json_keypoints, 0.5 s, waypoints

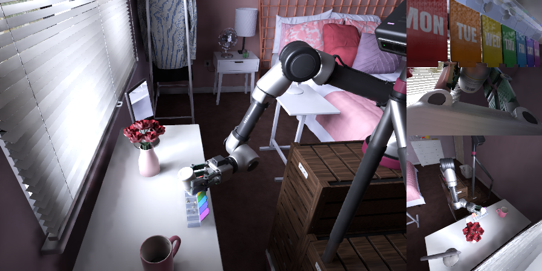R 182 667 105, -49 87 7, -87 -49 2, 51. Camera -438 691 667, 84 -9 -53, -10 -100 1
{"arm": {"points": [240.0, 562.6, 96.2, 212.6, 684.4, 104.0, 150.8, 649.8, 105.6]}}

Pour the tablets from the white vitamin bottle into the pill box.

{"arm": {"points": [241.6, 561.4, 93.1, 208.2, 679.5, 110.2, 155.2, 648.6, 110.1]}}
